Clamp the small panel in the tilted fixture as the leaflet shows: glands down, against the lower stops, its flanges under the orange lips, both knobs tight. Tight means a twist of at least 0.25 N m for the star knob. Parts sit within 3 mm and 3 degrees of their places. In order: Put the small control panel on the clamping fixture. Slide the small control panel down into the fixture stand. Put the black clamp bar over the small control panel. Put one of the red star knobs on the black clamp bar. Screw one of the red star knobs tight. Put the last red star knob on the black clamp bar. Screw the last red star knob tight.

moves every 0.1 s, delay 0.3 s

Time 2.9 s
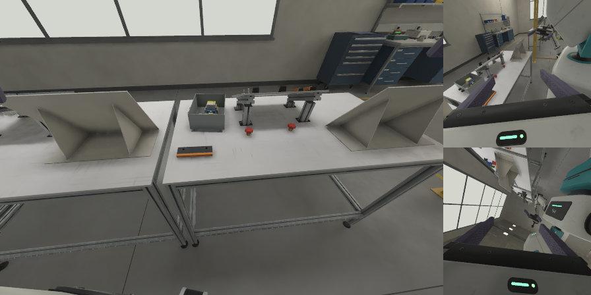C543 R567513291401507513489523403128e627570240 L453515271583529548551497414128e373563259

hold
R500498500 L500497500
R500491500e500491500 L500491500e500491500
R500483500e500483499 L500484500e501484501
R500477500e500478500 L500478500e500478500
R500474500e501475502 L500473500e497473497
R500475500e501476501 L500475500e497474498
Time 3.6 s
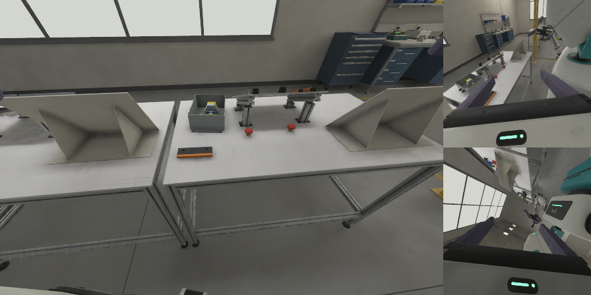C543 R567512291401507513489523403128e627571240 L453514271583529548551497414128e372564258

R500480500e500480500 L500480500e500480500
R500481500e499481500 L500481500e501482501
R500479500e500480500 L500480500e501480500
R500482500e500481499 L500482500e501482501
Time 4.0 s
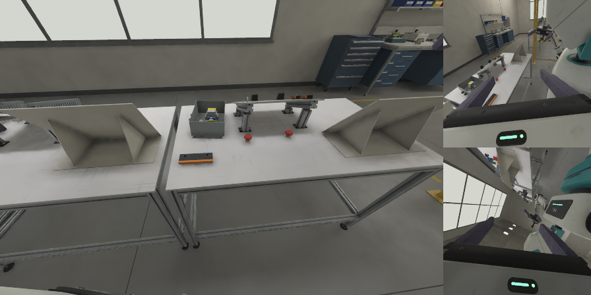C543 R567511291401507513489523403128e628570241 L453513271583529548551497414128e372562258

R500489500e499487497 L500488500e504489503
R500496500
hold
hold
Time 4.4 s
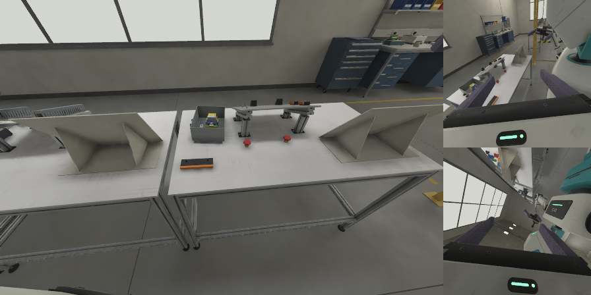C543 R567512291401507513489523403128e627570241 L453514271583529548551497414128e372563258

hold
hold
R500500502501501499500 L500498500
R499502505502503497500 L500496500
R497505512504508494500 L500494500
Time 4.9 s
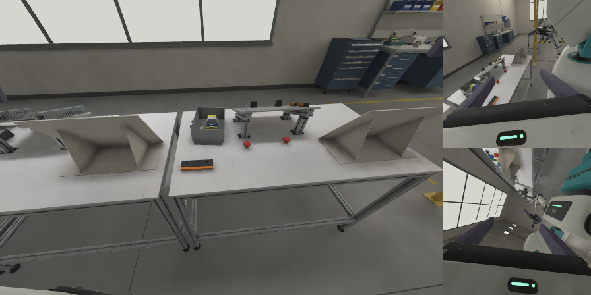C543 R567513291401507513489523403128e627570240 L453515271583529548551497414128e373563259

R495509519506512490500 L500492500
R494512526508516485500 L500489500
R494514531510518481497 L500487500
R494515534511518479500 L500487500
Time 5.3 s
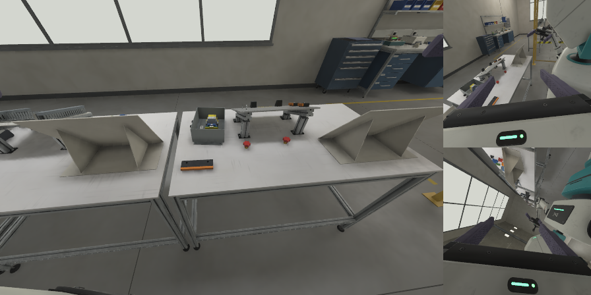C543 R567514294402511519485526405128e628569240 L453513271583529548551497414128e372562258

R494516535511518478474 L500488500
R494517537511517477500 L500487500
R494518538510516475460 L500487500
R494519540510514474474e496483525 L500487500
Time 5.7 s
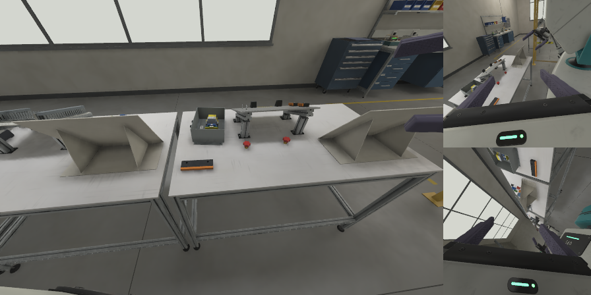C543 R564520307416531545472546416128e631563238 L453508271583529548551497414128e369556255

R493520542510512473464e488487537 L500487500
R492523545508511471500 L500487500
R491524547507509470485 L500487501
R489527547507506469500 L499487501
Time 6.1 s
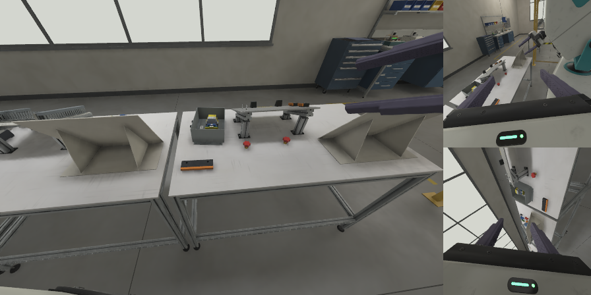C543 R561528323444548568475569432076e632554243 L453502271583529548551497414128e367550252

R488529546505503470500 L500488500
R489529540503501474500 L500489499
R492526531502499479500 L500490500
R495518518501498487500 L500493500
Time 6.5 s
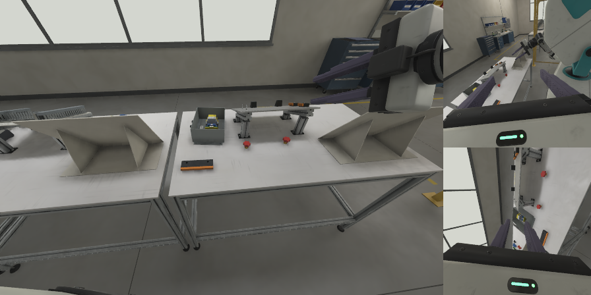C543 R556539343477556580502582443040e622550262 L453497271583529548551497414128e366544248

R497510509501499494500 L501496500
R499505503
R500502501500500499500 L500499500
hold
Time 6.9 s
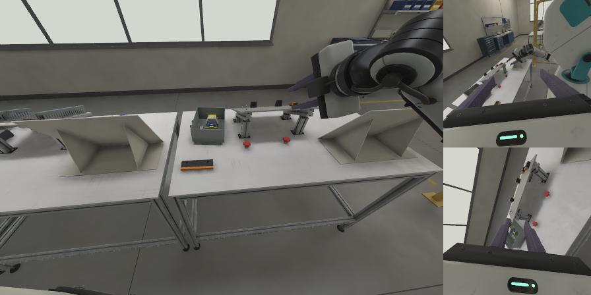C543 R552549357494558582527580446040e614549272 L453493271583529548551497414128e365540246

hold
hold
B500500498
B500500493
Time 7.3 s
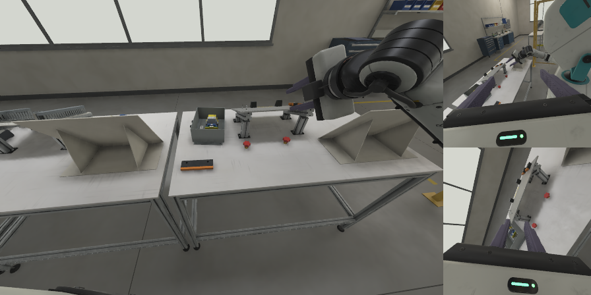C543 R552550358495557582529579446040e613549272 L453492271583529548551497414128e365540246

B500500486
B500500479
R501500499 B500500471
B500500464
B500500457
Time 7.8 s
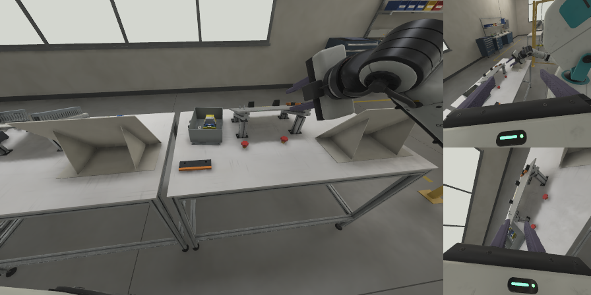C543 R552550358495557582529579446040e613549272 L453492271583529548551497414128e365540246

B500500451
R501500500 B500500446
B500500440
B500500435
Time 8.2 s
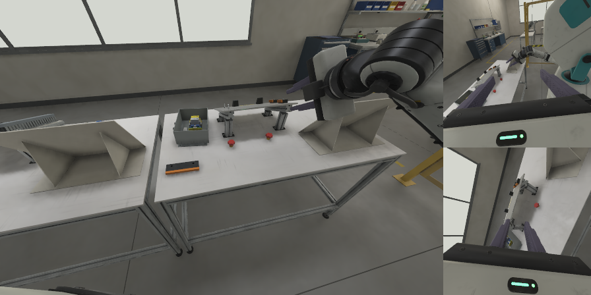C543 R552550357495557582529579446040e613549272 L453492271583529548551497414128e365540246

L501500500 B500500431
B500500427
B500500423
R501500500 L500500500 B500500421
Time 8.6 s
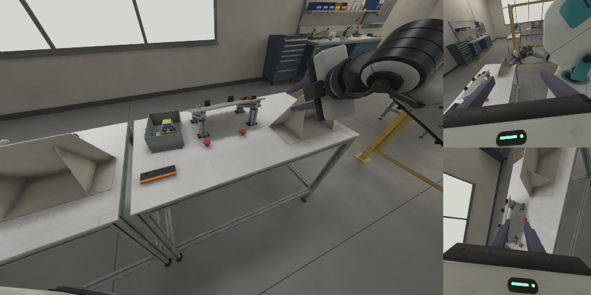C543 R553550357495557582529579446040e613549272 L453492271583529548551497414128e365540246

B500500419
B500500418
L500500500 B500500417
B500500418
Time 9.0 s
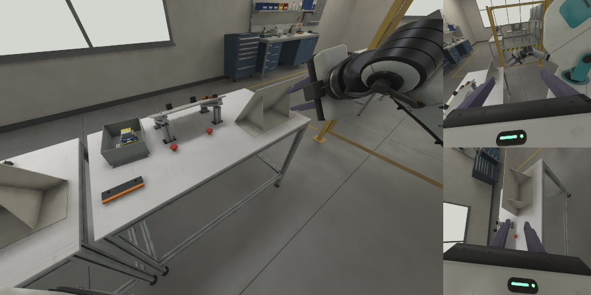C543 R553550357495557582529579446040e613549272 L453492271583529548551497414128e365540246

B500500418
B500500420
B500500422
B500500425
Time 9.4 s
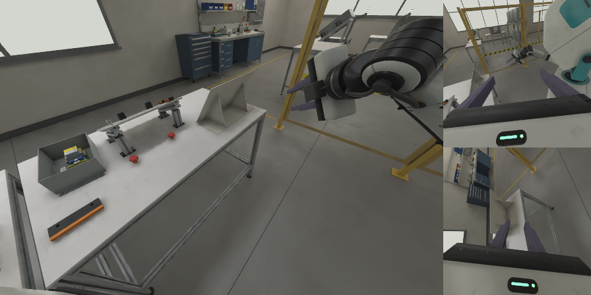C543 R553550357495557582529579446040e614549272 L453492271583529548551497414128e365540246

B500500428
B500500432
B500500436
B500500442
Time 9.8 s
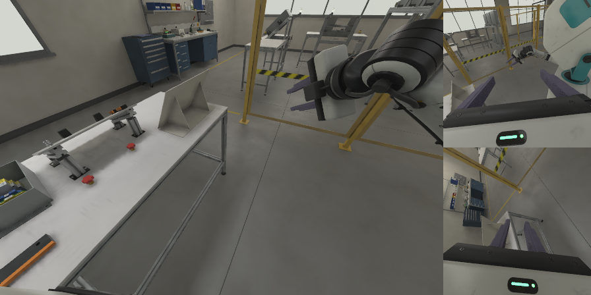C543 R553550357495557582529579446040e614549272 L453492271583529548551497414128e365540246

R499500500 B500500447
B500500453
B500500460
B500500467
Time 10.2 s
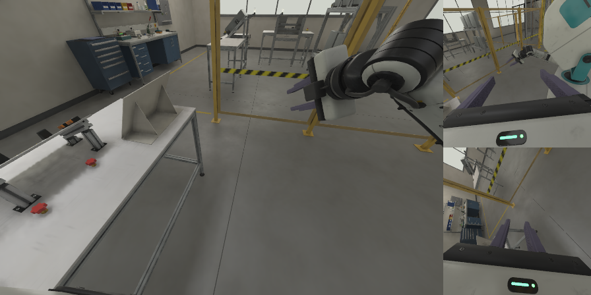C543 R553550357495557582529579446040e613549272 L453492271583529548551497414128e365540246

B500500473
R499500500 B500500480
L499500499 B500500488
R499500501
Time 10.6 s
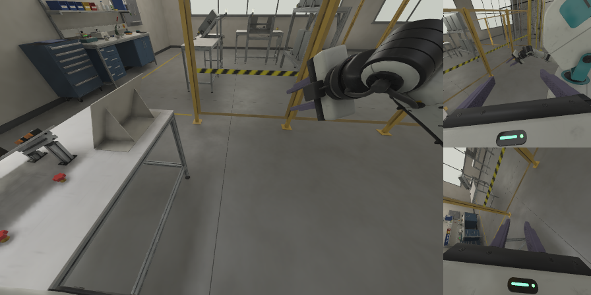C543 R552550357495557582529579446040e613549272 L453492271583529548551497414128e365540246

B502500500
B507500501
B512500500
B517500500
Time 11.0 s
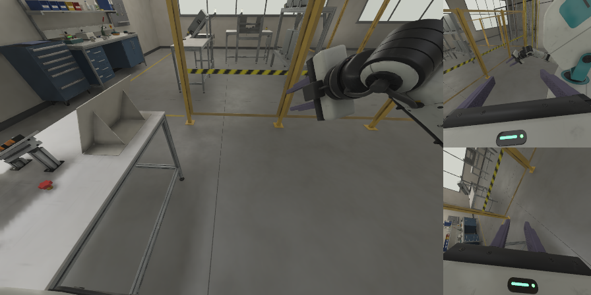C543 R552550357495557582529579446040e613549272 L453492271583529548551497414128e365540246

B522500500
B527500500
B531500500
B535500500
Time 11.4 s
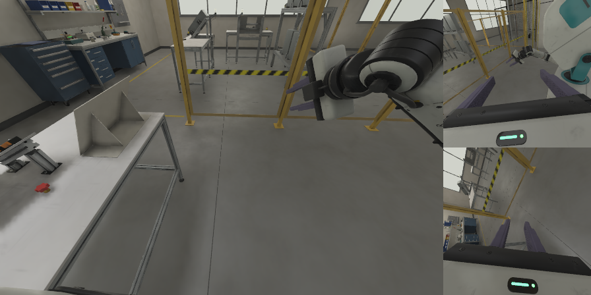C543 R552550358495557582529579446040e613549272 L453492270583529548551497414128e365540246

B540500500
B544500501
R500501501 B548500501
B551500500
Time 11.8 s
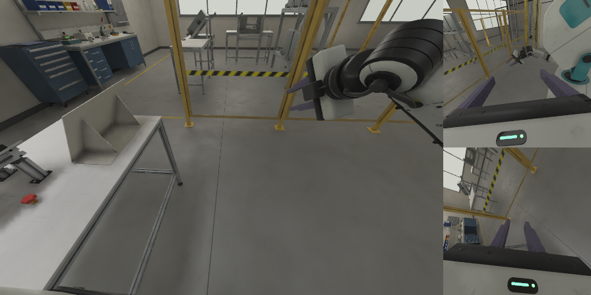C543 R552550358495557582529579446040e613549272 L453492271583529548551497414128e365540246

B555500500
B558500501
B561500501
B563500501
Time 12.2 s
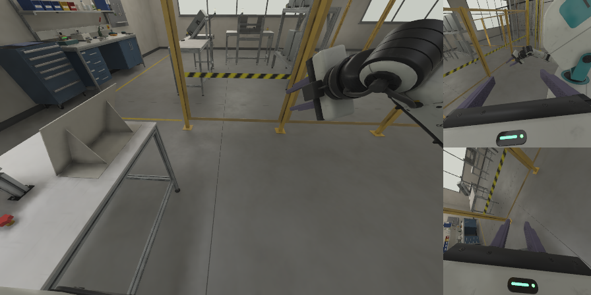C543 R552550357495557582529579446040e613549272 L453492271583529548551497414128e365540246

B566500500
B568500500
B570500501
B571500501
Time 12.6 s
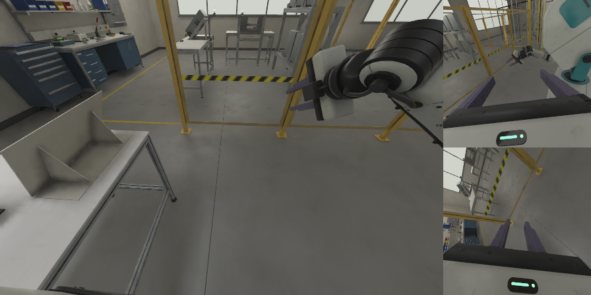C543 R552550357495557582529579446040e613549272 L453492271583529548551497414128e365540246

B573500501
B574500501
B574500501
B574500500
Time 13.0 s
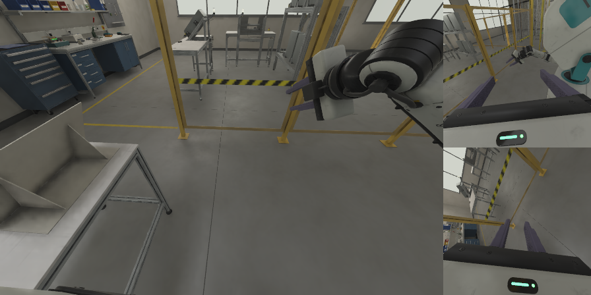C543 R552550357495557582529579446040e613549272 L453492271583529548551497414128e365540246

B574500500
B573500501
B572500501
B571500501
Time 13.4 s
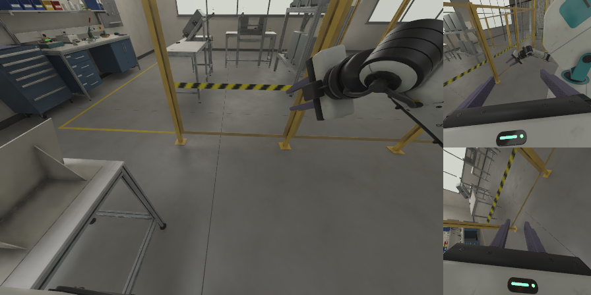C543 R552550357495557582529579446040e613549272 L453492271583529548551497414128e365540246

B570500501
B568500501
B566500500
B564500500
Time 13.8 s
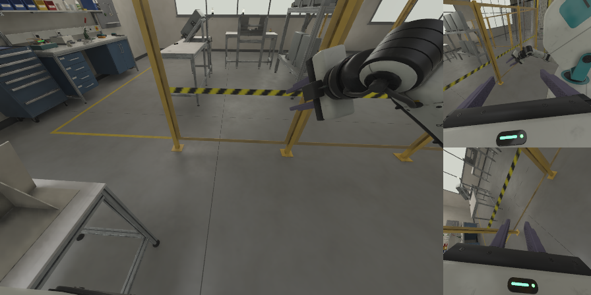C543 R552550357495557582529579446040e613549272 L453492271583529548551497414128e365540246

B561500501
B558500501
B554500501
B551500500
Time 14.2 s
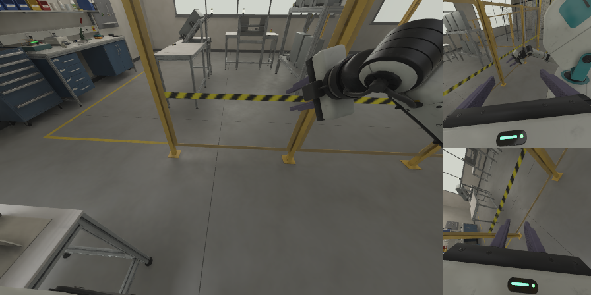C543 R552550357495557582529579446040e613549272 L453492271583529548551497414128e365540246

B547500500
B544500500
B540500501
B535500501
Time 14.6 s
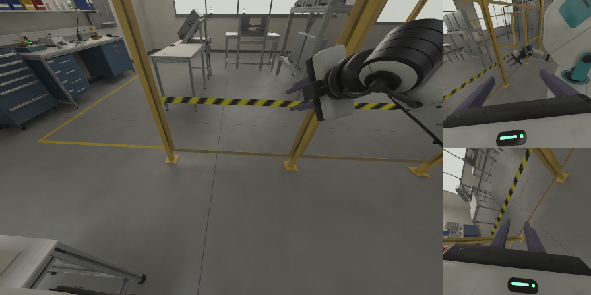C543 R552551357495557582529579446040e613549272 L453492271583529548551497414128e365540246

B530500500
B526500500
B522500500
B517500500
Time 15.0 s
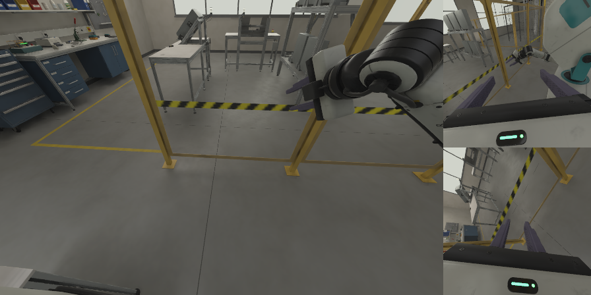C543 R552551357495557582529579446040e613549272 L453492271583529548551497414128e365540245

B512500500
B507500500
B503500501
B503500504
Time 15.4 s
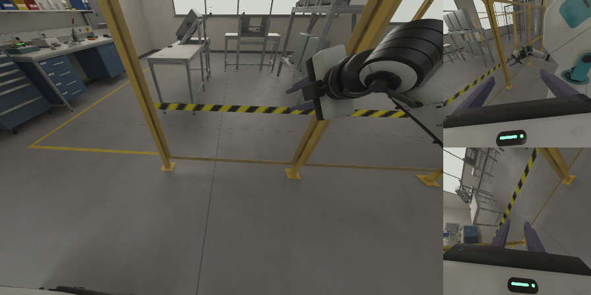C543 R552551357495557582529579446040e613549272 L453492271583529548551497414128e365540245

B508501509
B515501515
B521500521
B526500526
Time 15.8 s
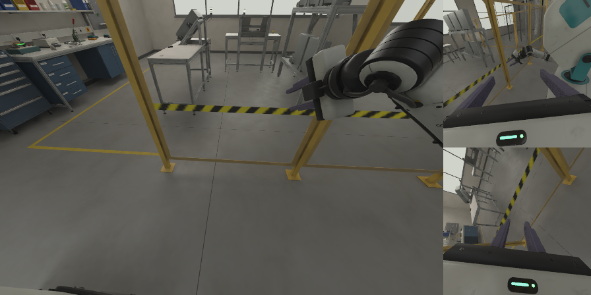C543 R552550358495557582529579446040e613549272 L453492271583529548551497414128e365540246

B530501531
R499500501 B535501537
B540501542
R499501501 B545502546
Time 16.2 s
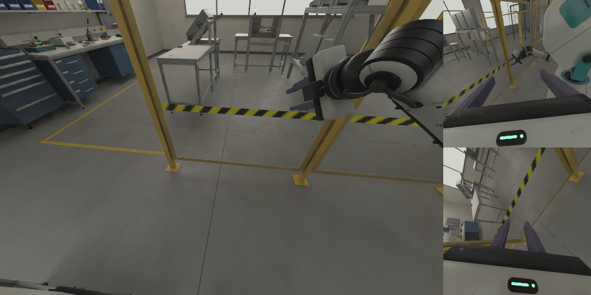C543 R552550357495557582529579446040e613549272 L453492271583529548551497414128e365540246

L500500501 B549503551
B552503555
B556503559
B560503562
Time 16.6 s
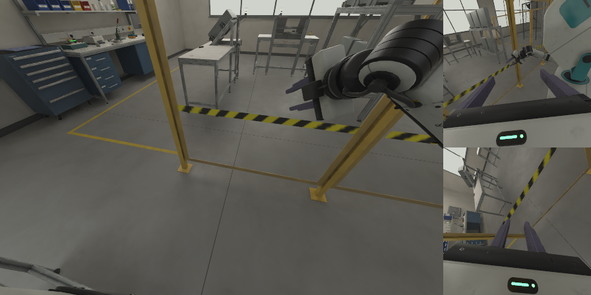C543 R552550358495557582529579446040e613549272 L453492270583529548551497414128e365540246

R499500501 B563504565
L499501501 B565504568
R499500500500499500500 B567505571
B569505573
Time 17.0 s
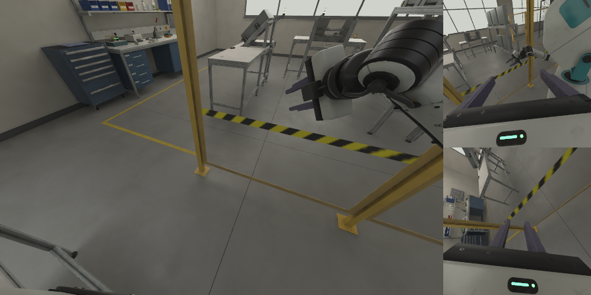C543 R552551358495557582529579446040e613549273 L453492270583529548551497414128e365540246

B571505575
R499500501 B572505576
L499500500 B573505576
B573505576
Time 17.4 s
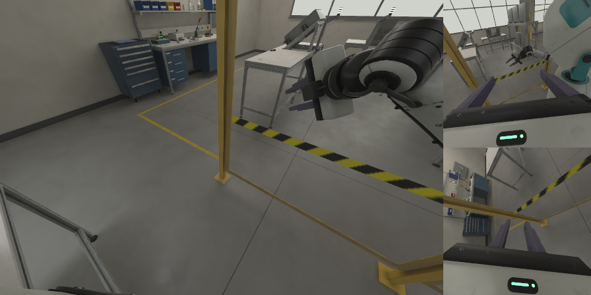C543 R552551358495557582530579447040e613549272 L453492270583529548551497414128e365540246

B573505577
B573505576
B572505575
B570505573
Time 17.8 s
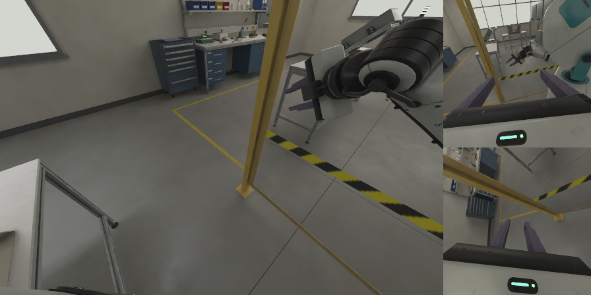C543 R552551358495557582530579446040e611549280 L453492270583529548551497414128e364540246

B568505572
B566504570
B564504567
B561503564
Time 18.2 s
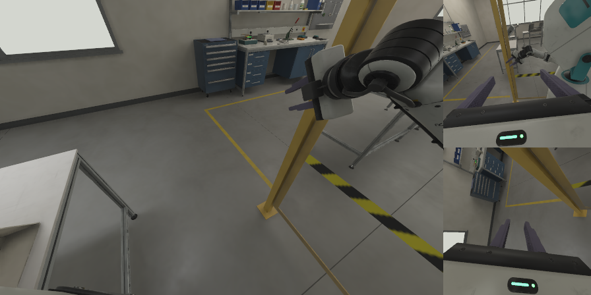C543 R552551358495557582530579446040e613549272 L453492270583529548551497414128e365540246

R500499499 B558503560
B554503557
B550503553
B546502549
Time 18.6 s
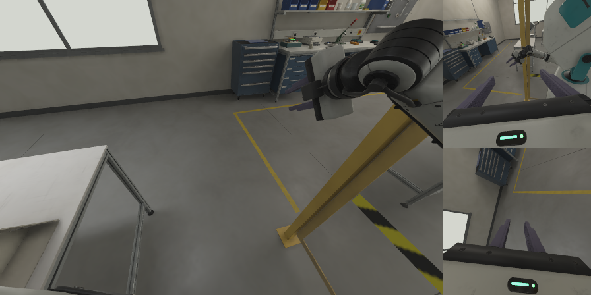C543 R552551358495557582530579446040e613549272 L453492270583529548551497414128e365540246

B542501544
B537501539
R501500499 B533501534
L500500499 B528501528
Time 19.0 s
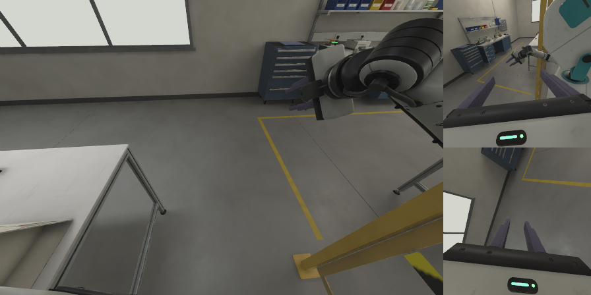C543 R552550358495557582530579446040e613549272 L453492270583529548551497414128e365540246

B522500523
B516500518
R501499498500501500500 L501499499 B511500512
R501499499 B506500506
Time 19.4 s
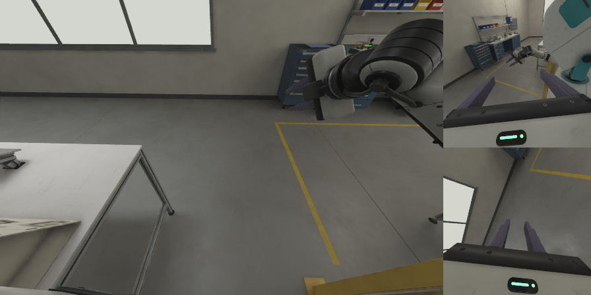C543 R552551357495557582530579446040e613549272 L453492270583529548551497414128e365540246

L500500500
hold
hold
hold
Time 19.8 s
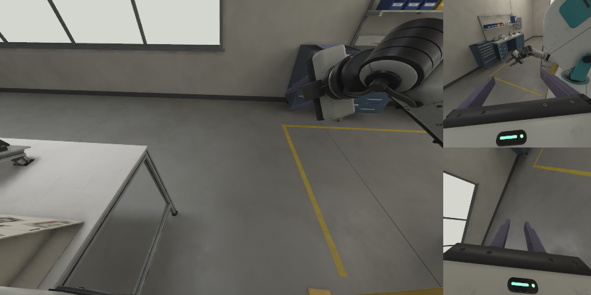C543 R552551357495558582529579446040e613549272 L453492271583529548551497414128e365540245

hold
B502500500
B506500501
B513500501
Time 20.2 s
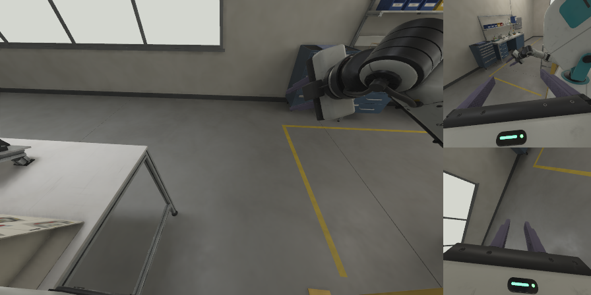C543 R552550357495557582529579446040e613549272 L453492271583529548551497414128e365540246

B521500502
B528500503
B534500503
B539500504
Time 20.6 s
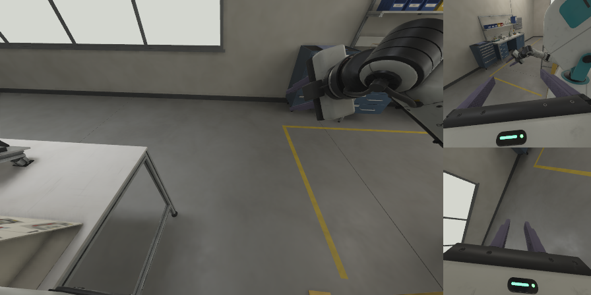C543 R552550358495557582529579446040e613549273 L453492271583529548551497414128e365540246

B545500504
B551500505
B555501505
B559501506
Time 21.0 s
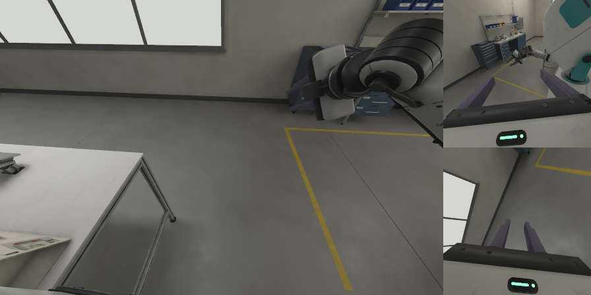C543 R552550357495557582529579446040e613549272 L453492271583529548551497414128e365540246

B563500506
B566500507
B569500507
B570501507
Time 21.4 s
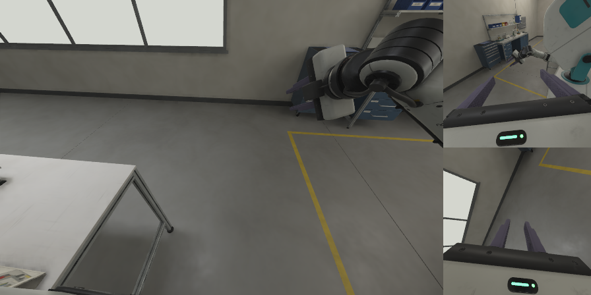C543 R552550357495557582529579446040e613549272 L453492271583529548551497414128e365540246

B571501507
B571500507
B571500507
B570500507
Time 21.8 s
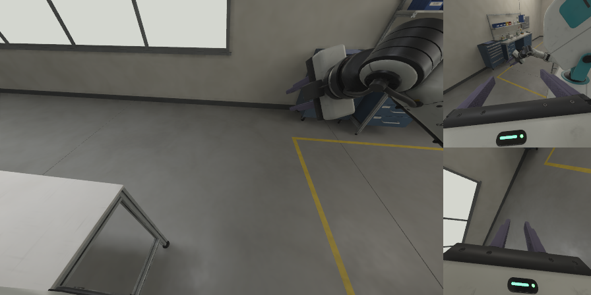C543 R552550357495558582529579446040e613549272 L453492271583529548551497414128e365540246

B569501506
B566501506
B563500506
B559500506
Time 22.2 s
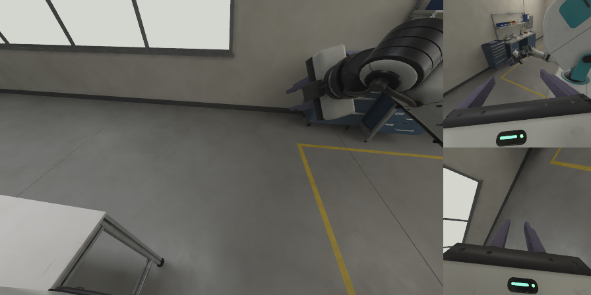C543 R552551357495558582529579446040e613549272 L453492271583529548551497414128e365540246

B555500506
B550500505
B545500504
B539501504
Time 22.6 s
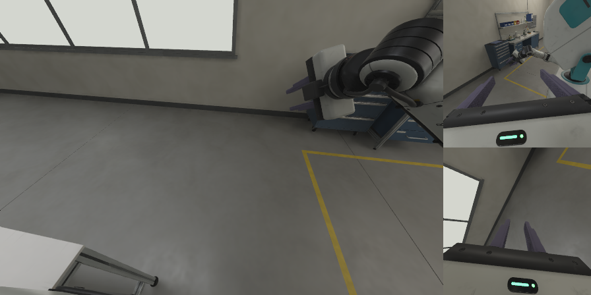C543 R552551357495558582529579446040e613549272 L453492271583529548551497414128e365540245

B533501503
B527500503
B520500502
B513500501
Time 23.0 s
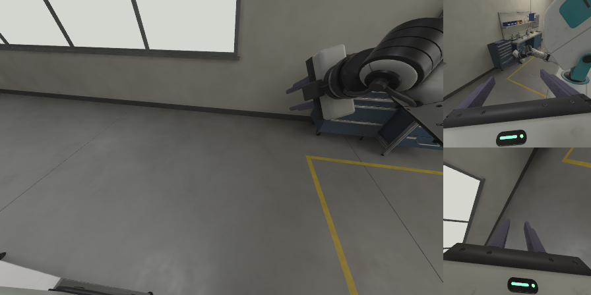C543 R552551357495558582529579446040e613549272 L453492271583529548551497414128e365540245

B506500500
B503500502
B505500505
B509500508
